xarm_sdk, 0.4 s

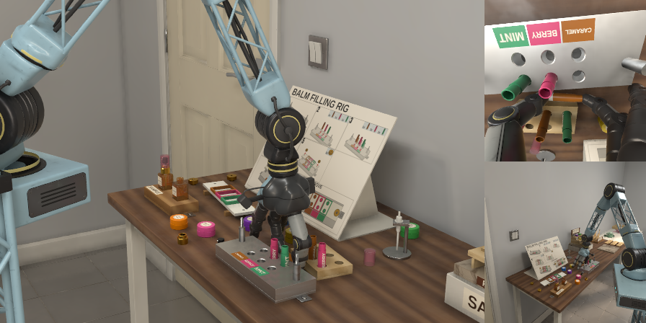R 424 -433 824, 8 -5 -100, 50 87 0, 60, tips 0 -43 176, 30 115 165, 0 40 178, -30 114 166. Base. Camera -731 -1222 1452, 75 59 -30, 62 -79 0
arm.set_servo_cartesian([423.7, -432.6, 823.8, -180.0, 5.2, 150.2])
arm.set_gripper_position(332)
arm.move_thumb(0.0, -42.7, 176.1)
arm.move_index(30.3, 114.6, 164.9)
arm.move_middle(0.0, 40.2, 177.9)
arm.move_ring(-30.3, 113.7, 165.5)
base.move(0.0, 0.0, 0.0)

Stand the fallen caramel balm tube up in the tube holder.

arm.set_servo_cartesian([425.7, -426.7, 822.7, -180.2, 6.0, 151.2])
arm.set_gripper_position(320)
arm.move_thumb(0.0, -41.6, 176.2)
arm.move_index(30.3, 122.9, 159.1)
arm.move_middle(0.0, 39.4, 178.2)
arm.move_ring(-30.3, 121.2, 160.3)
